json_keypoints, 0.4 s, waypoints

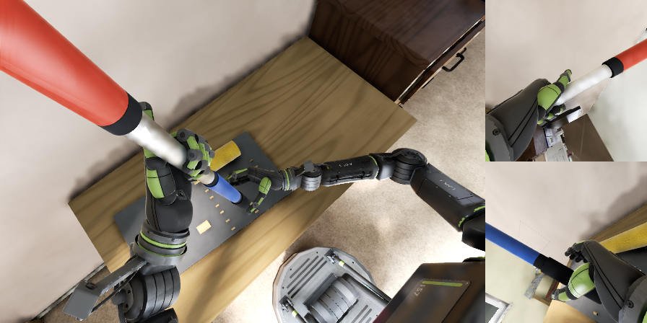R 533 109 978, -9 100 3, 100 9 4, 80, tips 15 -1 124, 21 94 125, 4 94 126, -13 94 122, -28 96 107. L 515 141 1409, -20 -87 45, -98 17 -10, 0, tips 64 -97 78, 21 -32 68, 5 -31 58, -11 -30 51, -28 -39 66. Base. Camera 387 213 1668, 29 -25 -92, -66 -76 0
{"right": {"points": [543.7, -10.7, 973.9, 482.8, 104.2, 976.2, 582.5, 113.3, 979.9], "thumb": [15.2, -1.1, 124.4], "index": [21.2, 94.4, 125.5], "middle": [4.4, 93.7, 125.6], "ring": [-12.5, 94.2, 121.8], "little": [-27.7, 95.6, 106.8]}, "left": {"points": [538.3, 246.1, 1355.1, 505.0, 143.1, 1407.8, 524.6, 139.7, 1409.8], "thumb": [64.1, -96.8, 78.2], "index": [21.3, -32.0, 67.7], "middle": [5.2, -30.8, 57.9], "ring": [-11.3, -30.0, 51.2], "little": [-28.1, -39.2, 65.9]}, "base": [0.0, 0.0, 0.000]}

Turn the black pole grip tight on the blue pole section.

{"right": {"points": [546.8, -37.6, 974.6, 490.1, 77.6, 975.4, 581.3, 86.0, 979.3], "thumb": [15.2, 3.6, 124.5], "index": [21.2, 92.3, 125.5], "middle": [4.4, 92.7, 124.6], "ring": [-12.5, 93.2, 121.8], "little": [-27.7, 94.6, 107.8]}, "left": {"points": [538.1, 246.1, 1356.6, 504.4, 142.7, 1408.3, 524.0, 139.3, 1410.4], "thumb": [64.6, -95.0, 79.9], "index": [21.5, -33.0, 63.2], "middle": [5.2, -34.8, 56.5], "ring": [-11.5, -31.4, 48.8], "little": [-28.6, -40.5, 62.5]}, "base": [0.0, -0.2, 0.000]}
